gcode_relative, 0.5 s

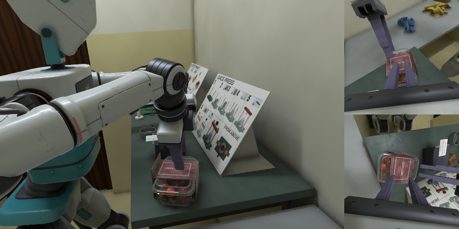R 421 -236 128, 13 40 -90, 28 86 43, 45. L 411 -155 130, -20 -74 -65, -93 34 -10, 17. Base. Camera 356 -748 424, 9 94 -32, 99 -12 -6

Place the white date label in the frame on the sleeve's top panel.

T1 G91 G1 X0.1 Y0.6 Z-0.1 A0.0 B0.1 C0.0 S0.3
T2 G91 G1 X-37.2 Y60.6 Z-2.4 A-3.3 B-17.1 C-8.8 S27.1
